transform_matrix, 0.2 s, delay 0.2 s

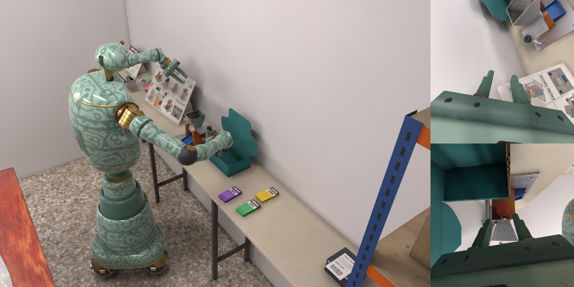R 474 -233 127, 8 88 -48, -98 0 -18, 45. L 536 139 313, 50 -59 -64, -44 46 -77, 37. Base. Camera -442 -1697 1344, 44 68 -59, 84 -55 0
right matrix: 0.156 -0.984 0.081 0.474 -0.484 -0.005 0.875 -0.233 -0.861 -0.175 -0.477 0.127; gripper: 0.045
left matrix: -0.746 -0.444 0.496 0.536 -0.665 0.459 -0.589 0.139 0.034 -0.769 -0.638 0.313; gripper: 0.037
base: 0.000 0.000 0.000

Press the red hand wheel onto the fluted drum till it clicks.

right matrix: 0.156 -0.985 0.078 0.471 -0.482 -0.007 0.876 -0.264 -0.862 -0.175 -0.476 0.145
left matrix: -0.745 -0.446 0.496 0.536 -0.666 0.460 -0.587 0.139 0.033 -0.768 -0.640 0.313
